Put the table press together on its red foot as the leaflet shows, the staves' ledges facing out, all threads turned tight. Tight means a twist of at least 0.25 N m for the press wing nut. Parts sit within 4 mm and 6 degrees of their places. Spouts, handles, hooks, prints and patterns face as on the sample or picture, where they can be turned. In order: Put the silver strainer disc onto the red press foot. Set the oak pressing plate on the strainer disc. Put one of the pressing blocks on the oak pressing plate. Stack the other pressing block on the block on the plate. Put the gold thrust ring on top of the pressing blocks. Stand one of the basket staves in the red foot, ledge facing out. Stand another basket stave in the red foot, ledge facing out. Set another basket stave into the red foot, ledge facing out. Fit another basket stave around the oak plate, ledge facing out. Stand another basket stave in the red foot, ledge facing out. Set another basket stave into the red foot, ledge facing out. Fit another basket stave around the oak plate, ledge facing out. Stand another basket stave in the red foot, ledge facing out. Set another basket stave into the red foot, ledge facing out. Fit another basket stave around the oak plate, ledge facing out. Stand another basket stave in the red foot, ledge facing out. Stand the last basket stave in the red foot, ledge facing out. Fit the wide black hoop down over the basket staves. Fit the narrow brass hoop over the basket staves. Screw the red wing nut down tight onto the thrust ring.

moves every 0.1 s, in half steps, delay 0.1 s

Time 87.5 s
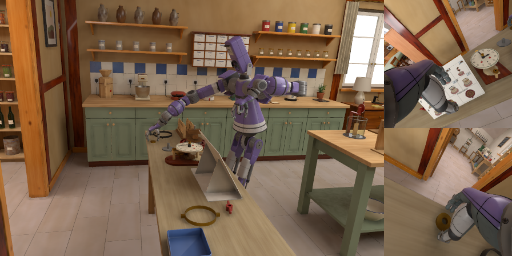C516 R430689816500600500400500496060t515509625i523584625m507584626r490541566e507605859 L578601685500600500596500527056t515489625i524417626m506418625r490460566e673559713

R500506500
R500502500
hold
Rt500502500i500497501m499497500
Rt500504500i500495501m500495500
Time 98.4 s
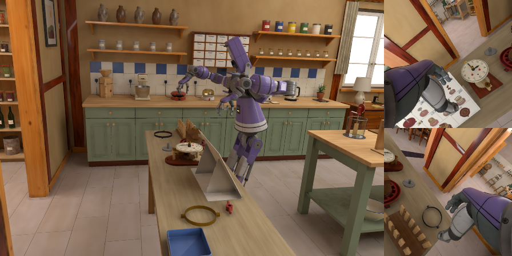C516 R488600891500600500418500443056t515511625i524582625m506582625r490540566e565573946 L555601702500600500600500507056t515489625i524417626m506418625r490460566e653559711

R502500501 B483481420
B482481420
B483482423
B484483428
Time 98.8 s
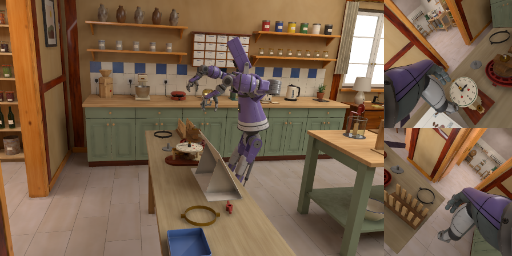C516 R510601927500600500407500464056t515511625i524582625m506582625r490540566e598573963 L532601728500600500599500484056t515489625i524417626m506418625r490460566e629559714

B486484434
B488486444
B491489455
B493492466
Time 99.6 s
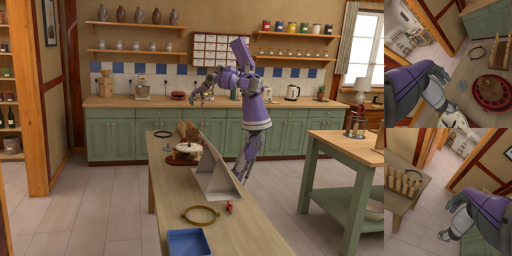C516 R546600960500600500401500489056t515511625i524582625m506582625r490540566e640573972 L514601762500600500591500459056t515489625i524417626m506418625r490460566e604559723

hold
hold
hold
hold
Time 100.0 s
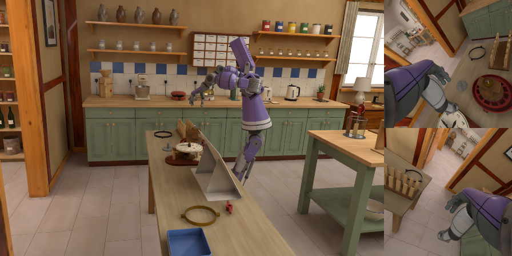C516 R545600960500600500401500489056t515511625i524582625m506582625r490540566e639573972 L514601762500600500591500459056t515489625i524417626m506418625r490460566e604559723

hold
hold
Lt500503500i499497500m499505498
Lt499510501i496489501m499518489
Lt499518500i494482500m499532472
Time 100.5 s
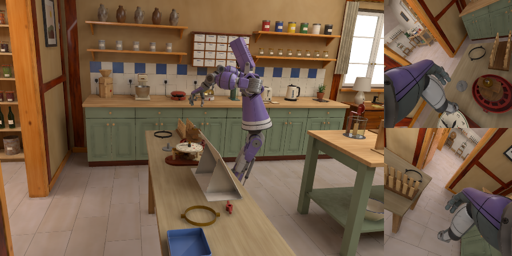C516 R545600960500600500401500489056t515511625i524582625m506582625r490540566e639573972 L514601762500600500591500459056t515489625i524417626m506418625r490460566e604559723

Lt500520499i494481498m500533460
Lt501514498i495488497m502520461
hold
Lt500503499m500501490
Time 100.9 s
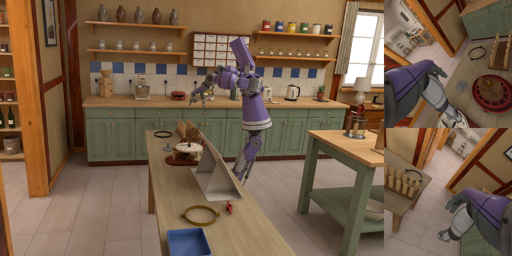C516 R545600960500600500401500489056t515511625i524582625m506582625r490540566e639573972 L514601762500600500591500459069t515509624i517396625m506455585r490460566e604559723

Lm500500497
L499500502t499498501i499503501
L494506514500498500500t500493501i500508501
L486514531500496500500t500487501i500511501
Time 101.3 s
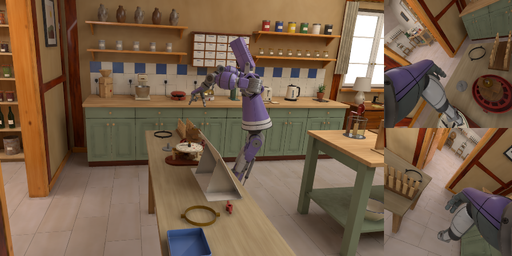C516 R545600960500600500401500489056t515511625i524582625m506582625r490540566e639573972 L514601763500600500591500459071t515511623i515396624m506456575r490460566e604559723

L479530552500490500500t500488501i500512501
L476542571501486502500t500490500i500513500
L476554584501484502500t500495499i500513500
L475556588501482502500t500497498i500511500
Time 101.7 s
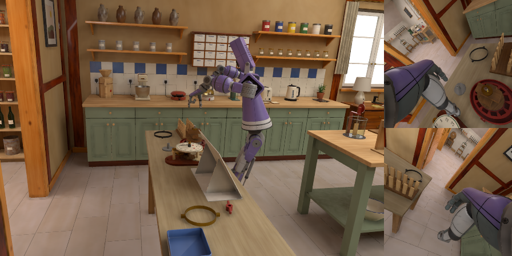C516 R545600960500600500401500489056t515511625i524582625m506582625r490540566e639573972 L510608775499600500594501466048t515497625i515412626m506456574r490460566e596566723

L476558590501480502500t500493500i500512500
L476556590499478504500t500488500i500512500
L478554590499478504500t500488500i500512500
L480554591499480502500t500490500i500511500
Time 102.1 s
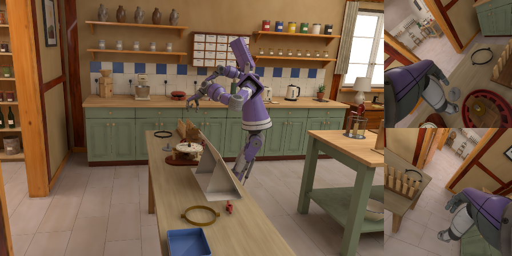C516 R545600960500600500401500489056t515511625i524582625m506582625r490540566e639573972 L505620793498600500598502481032t515488625i515427625m506456574r490460566e578589730

L479556593501480502500t500491500i500505500
L478554591501480502500t500490500i500504500e436564581
L478554591499480502500t500489500e441556585
L478552591499480502500t500498499i500506499
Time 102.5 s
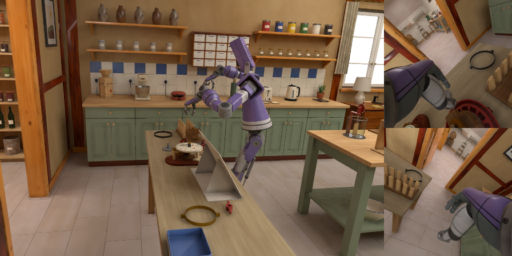C516 R545600960500600500401500489056t515511625i524582625m506582625r490540566e639573972 L500632813497600500600503496017t515477625i515434626m506456574r490460566e563606746

L479552593501480502500t500499500i500501500
L478552591501480502500t500499500i500501500
L477552594499480502500t501492499i501505499m500500499r500500499
L477552594499480504500t500498500i499499500m500501500r500500501
